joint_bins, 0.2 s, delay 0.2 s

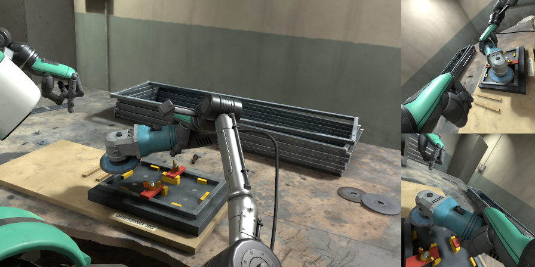R joints 94 26 -48 85 83 -66 -5, 658 18 147, 6 36 -93, 56 76 33, 21, tips 22 29 122, 20 71 124, 4 58 122, -12 64 120, -26 69 109. L joints 137 83 -88 111 107 -63 -4, 560 278 205, 19 -14 -97, -79 56 -24, 0, tips 21 -44 80, 18 -45 124, 6 -44 74, -10 -40 66, -23 -38 60. Torso joints 75. Base. Camera 6 -509 500, 77 53 -35, 59 -80 7

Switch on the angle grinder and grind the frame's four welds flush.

128 128 128 128 128 128 128 14 128 128 128 128 128 128 128 128 128 128 128 128 128 128 128 128 128 128 128 128 128 128 0 128 128 128 128 128 128 128 128 128 128 128 128 128 128 128 128 128 128 128
